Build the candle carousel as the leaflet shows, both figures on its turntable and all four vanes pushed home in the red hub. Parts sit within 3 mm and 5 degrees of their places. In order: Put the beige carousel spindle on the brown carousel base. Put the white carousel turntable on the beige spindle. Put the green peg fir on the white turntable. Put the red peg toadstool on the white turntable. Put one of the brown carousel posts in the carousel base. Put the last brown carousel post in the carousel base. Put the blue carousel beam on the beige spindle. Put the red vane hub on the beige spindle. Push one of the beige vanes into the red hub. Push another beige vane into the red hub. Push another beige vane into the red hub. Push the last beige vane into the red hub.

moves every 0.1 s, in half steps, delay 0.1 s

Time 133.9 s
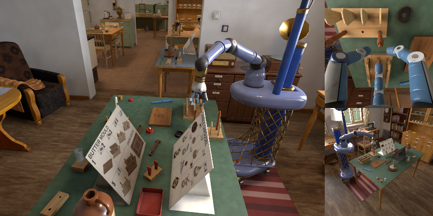C529 R556650532500600500418500558035t500474646i522513646m478513646e609574592

R500554500
R501542503
R500524500
R500508500
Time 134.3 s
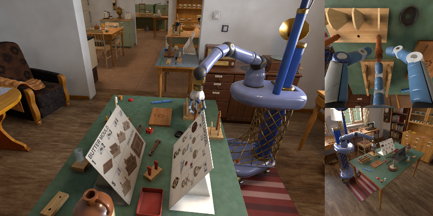C529 R556662532500600500418500558033t500475647i521512647m479513647e607579591

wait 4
R500502500
hold
hold
Rt500506500i495497500m504497500
hold
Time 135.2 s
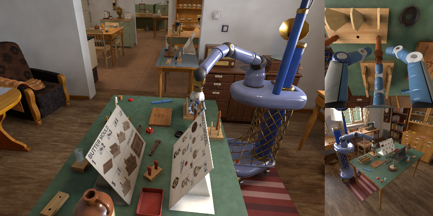C529 R555663532500600500418500558033t500475647i521512647m479513647e607579591

Rt500506500i495497500m505497500
Rt500506500i495497500m505497500
Rt500506500i495497500m505497500
Rt500506500i495497500m505497500
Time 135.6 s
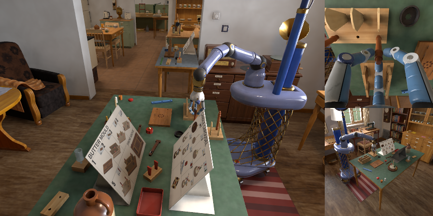C529 R555663532500600500418500558020t500483647i516509647m484509647e607579591

Rt500506500i495497500m505497500
Rt500503498i497498498m503498498
Rt500506496i491495495m508495495
R500504500t500510494i487492491m513493492
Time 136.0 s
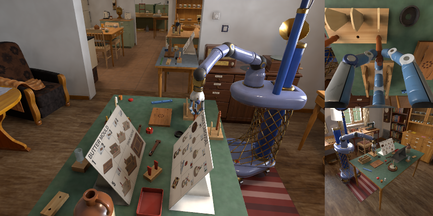C529 R555663532500600500418500558012t500487648i513507648m487508648e607579591

Rt500511494i485492491m514492492
hold
Ri486493492
hold
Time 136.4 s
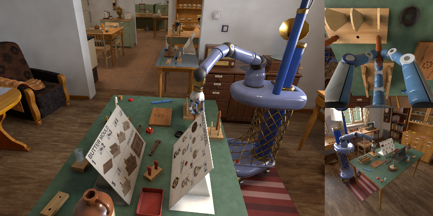C529 R555663532500600500418500558010t500488646i512507646m487507646e607579591

hold
R500476500
R502446501
R505420503e513464509
R510404507e516458513
